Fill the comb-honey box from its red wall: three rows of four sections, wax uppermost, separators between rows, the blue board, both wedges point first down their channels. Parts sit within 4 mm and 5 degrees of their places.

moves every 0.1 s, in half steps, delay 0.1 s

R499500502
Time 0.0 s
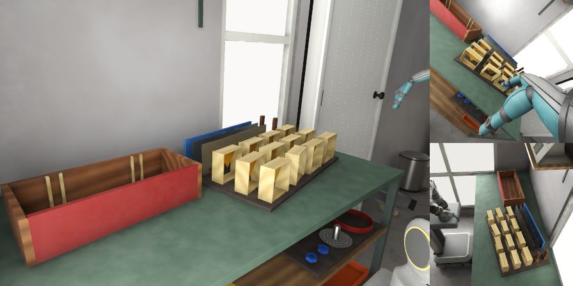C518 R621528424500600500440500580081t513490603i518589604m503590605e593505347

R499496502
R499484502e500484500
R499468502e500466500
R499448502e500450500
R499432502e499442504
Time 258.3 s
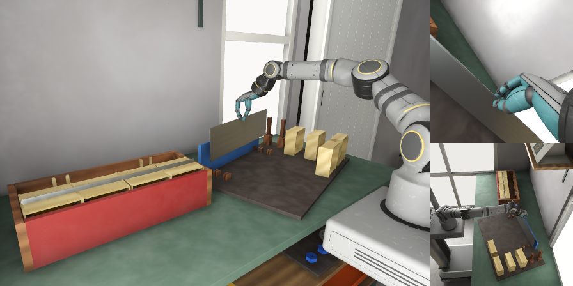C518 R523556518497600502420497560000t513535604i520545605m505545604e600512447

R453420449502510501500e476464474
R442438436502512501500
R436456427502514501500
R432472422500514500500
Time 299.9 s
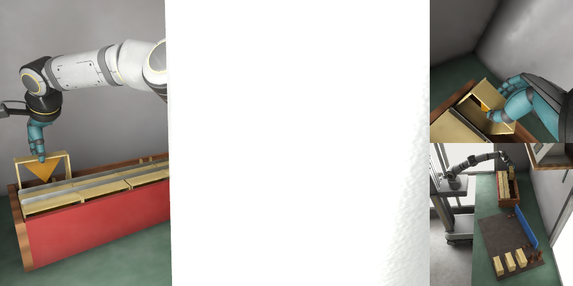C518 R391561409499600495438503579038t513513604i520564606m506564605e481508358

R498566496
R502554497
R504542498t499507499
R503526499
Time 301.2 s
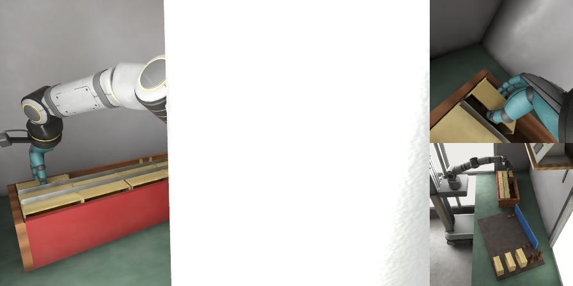C518 R391575409503600491439509578040t513512605i520564605m506564605e477513360

R499494502i500502500m500502500
R501488503
R501484503498500499500
R501476503
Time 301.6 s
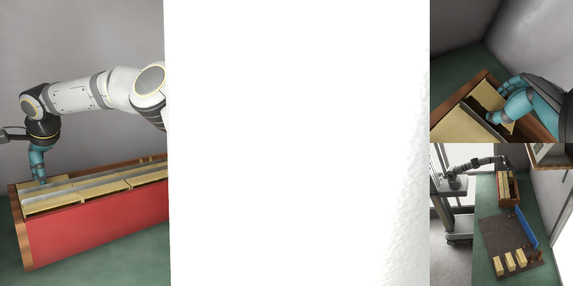C518 R391575409506599488439513578044t513510605i520567605m506567605e475516360

R502470501m500501500
R502458501t500501500
R503448502i500501500e504492498
R513450509500498500500
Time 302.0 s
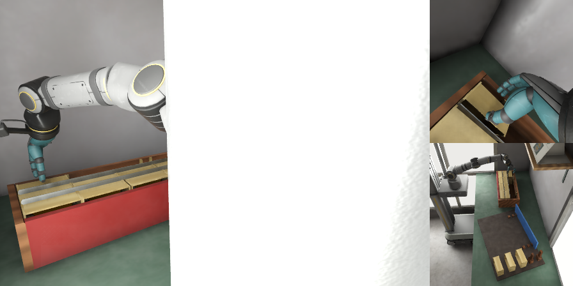C518 R391571409506599487439514578044t513510605i520567605m506567605e475515359

R528462516502496501500
R551476532502494501500
R571486545503492502500
R592494560505490503500
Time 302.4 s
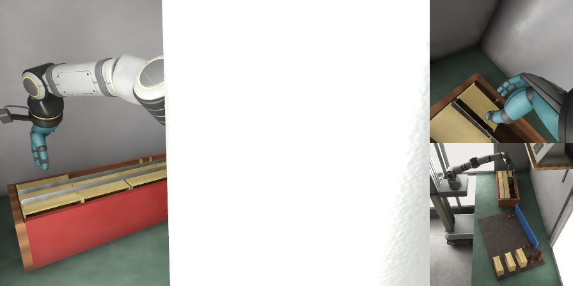C518 R393564411506599488438513577044t513511605i520568605m506568605e478513360

R608498568507488504500
R618498575507486504500m499500500
R623498576507486504500e599490526
R623498579507486504500
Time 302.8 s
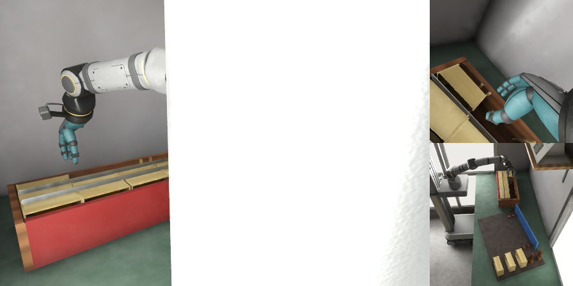C518 R408564420505600491433510574044t513511605i520568605m506568605e490508364

R623498579507486504500
R623500579507486504500
R623500579507486504500
R621500577507486504500
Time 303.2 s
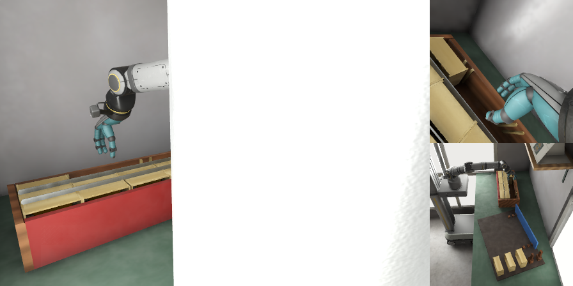C518 R426564432503600495428506569044t513511605i520568605m505568605e504509367

R621500577507488504500
R617500574505488503500
R610500570505488503500e550542515
R593500558505490503500e539540514
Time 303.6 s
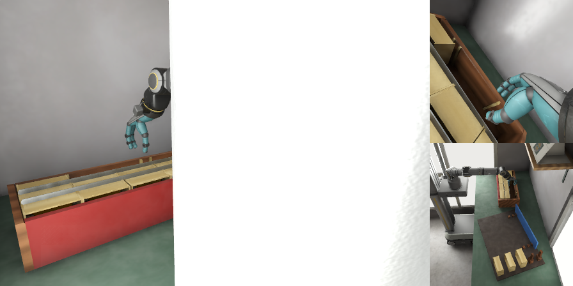C518 R444564444501600498423502564044t513511605i520568605m505568605e515512369

R573500545503492502500
R546500529
hold
hold
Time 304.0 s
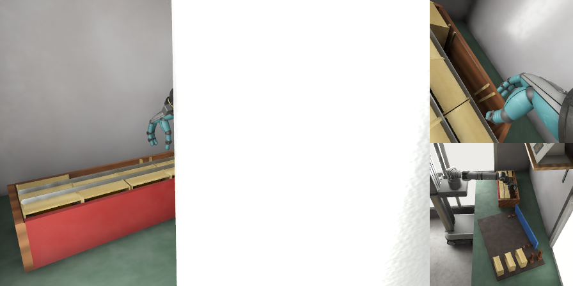C518 R456564452499600500420499560044t513511605i520568605m505568605e520518371

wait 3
R500498500
hold
B500497500
B500490500
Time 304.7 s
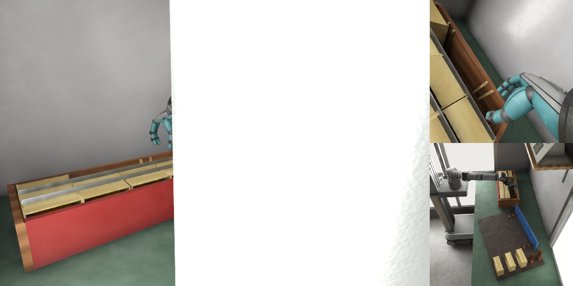C518 R457564453499600500420499560044t513511605i520568605m505568605e520518371

B500483500
B500475500
B500469500
B500462501
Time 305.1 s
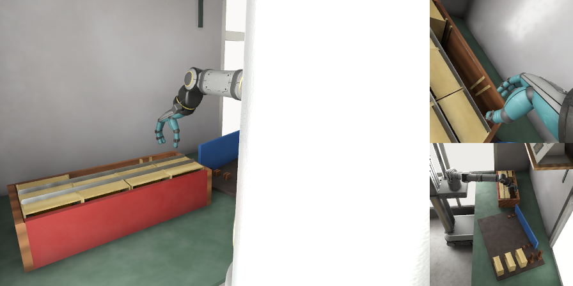C518 R462564456499600501420499560044t513511605i520568605m505568605e524518375

B500456501
B500449500
B500444500
B501439501
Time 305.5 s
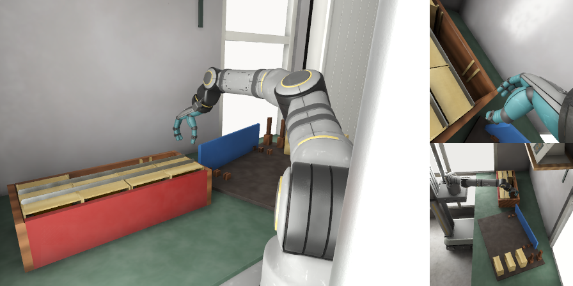C518 R475564467499600501420499560044t513511605i520568605m505568605e538518386

B501435501
B500431500
B500428500
B500426501
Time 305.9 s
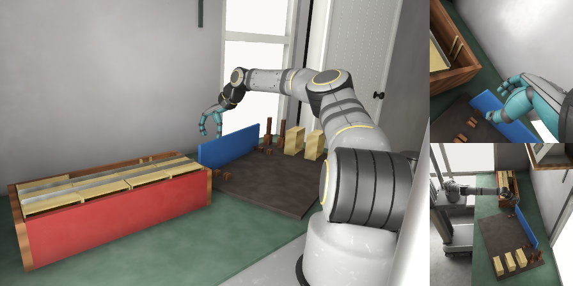C518 R496564483499600500420499560044t513511605i520568605m505568605e558518402

B500424501
B500422501
B501422500
B501422500
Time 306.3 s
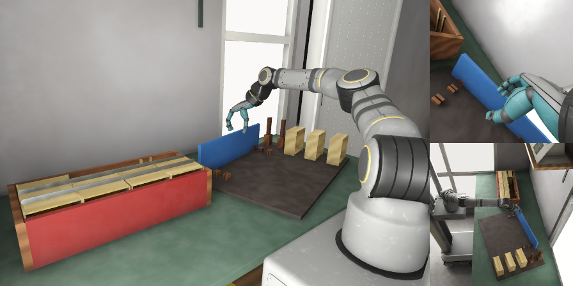C518 R520564502499600501420499559044t513511605i520568605m505568605e583518421

B500424501
B500425501
B500428501
B500430500
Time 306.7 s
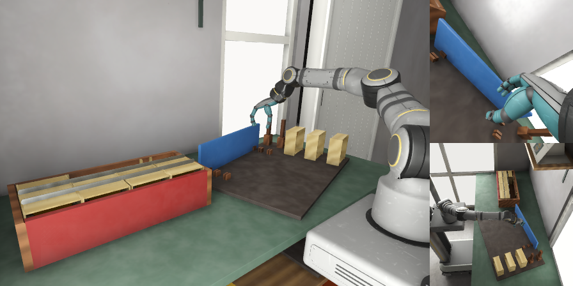C518 R544564521499600500420499559044t513511605i520568605m505568605e607518440

B500434501
B500439500
B500444501
B500449500
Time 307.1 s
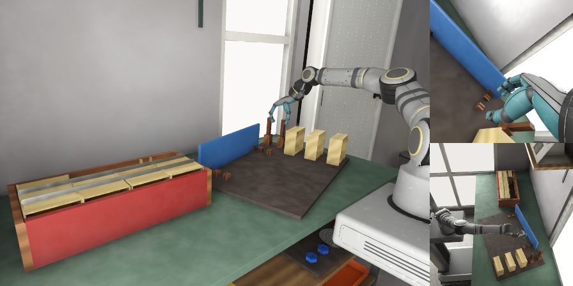C518 R565564538499600500419499559044t513511605i520568605m505568605e628518457

B501454501
B501461500
B500468500
B500475500
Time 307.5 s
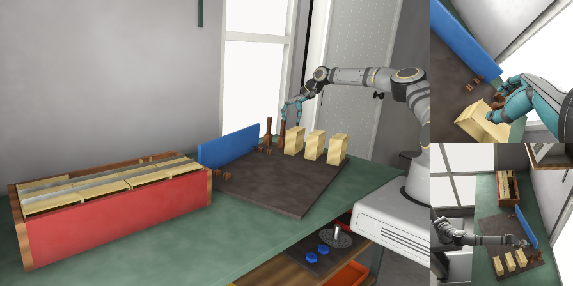C518 R580564550499600500419499559044t513511605i520568605m505568605e643518469

B500481500
B500489500
hold
hold
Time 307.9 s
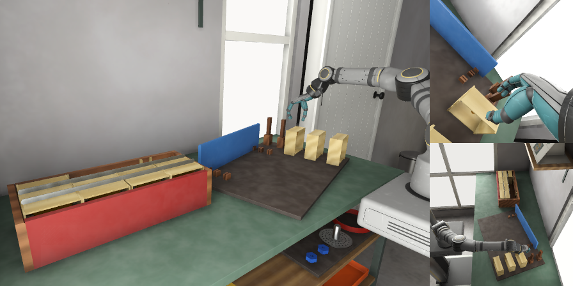C518 R587564556499600500419499559044t513511605i520568605m505568605e649518474

hold
hold
hold
hold
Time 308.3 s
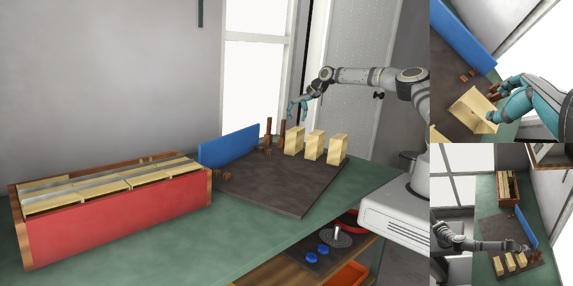C518 R586564555499600500419499559044t513511605i520568605m505568605e649518474

R501518498t500499500i500501500m500501500
R501536498t500495500i500505500m500505500
R503554499
R501558498
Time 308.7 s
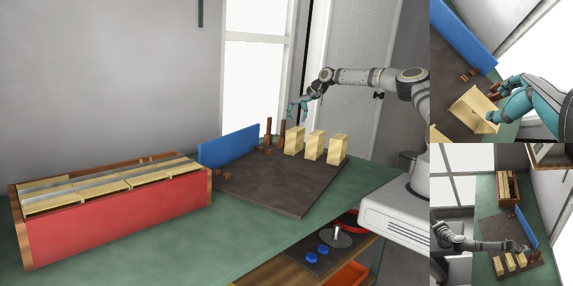C518 R586566555499600500419499559047t513510605i520569605m505569605e650519475

R501552498
R501544498
hold
R502516501
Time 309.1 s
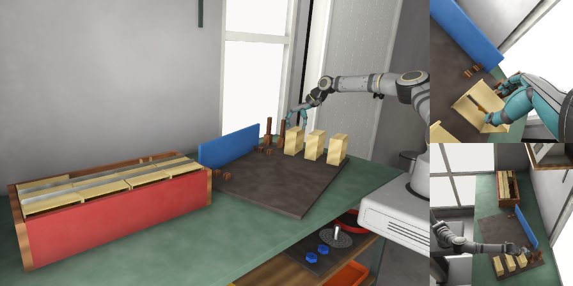C518 R587574555499600500419499559054t513506605i520572605m505572605e651521475

R502506501
hold
hold
hold
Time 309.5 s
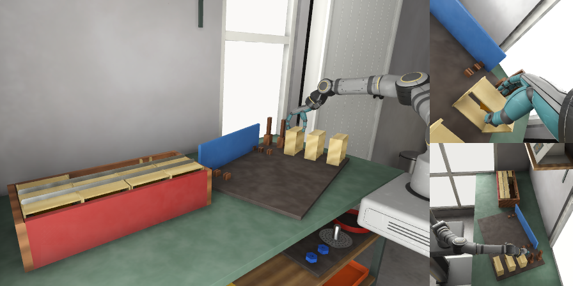C518 R587576555499600500419499559054t513506605i520572605m505572605e651522475

hold
hold
R498498499
hold
hold
R498500499
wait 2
Rt500504500i500495500m500495500
hold
Rt500504500i500495500m500495500
Rt500504500i500495500m500495500
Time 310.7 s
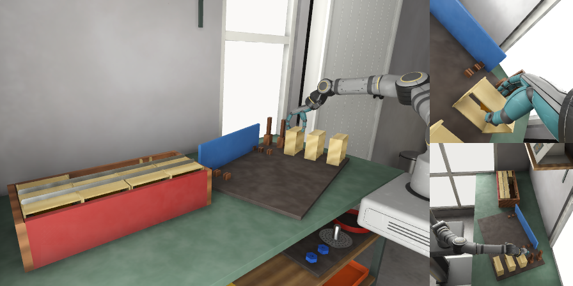C518 R586576555499600500419499559048t513509605i520569605m505569605e651522475

Rt500504500i500495500m500495500
Rt500504500
Rt499499500i501500500m501500500
Rt500504500i500499500m500499500
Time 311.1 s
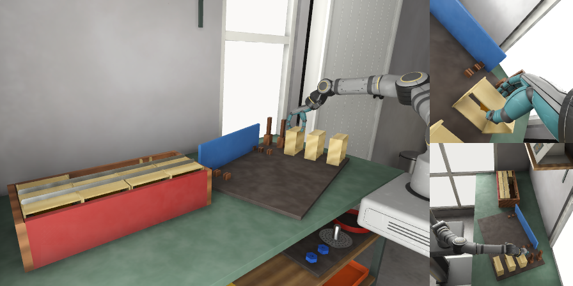C518 R586576555499600500419499559040t513512605i520564605m505564605e651522475

Rt500507499i500497500m500497499
hold
Rt500507499i500495499m500495499
hold
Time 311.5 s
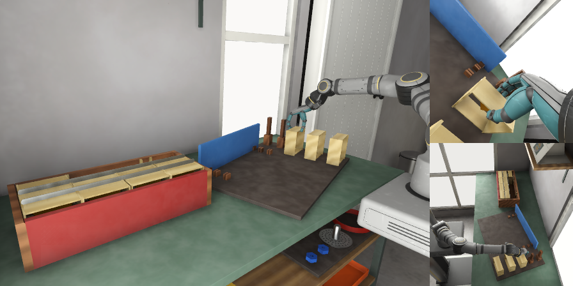C518 R586576555499600500419499559039t513513605i520564606m505564605e651522475

R500486500t501507499
R500462500
R498428499
R497396498
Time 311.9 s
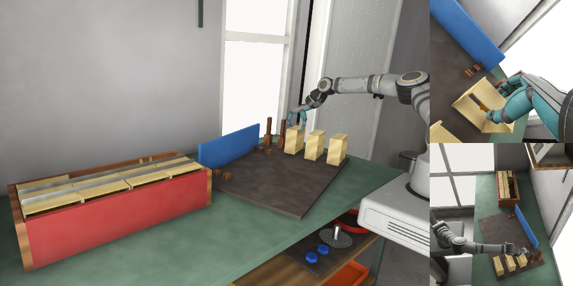C518 R587573555499600500419499559038t513512604i520563605m505563605e651521475

R487376491500502500500
R474370482500504500500
R452380467500506500500e470452480
R430398453500510500500e469452479
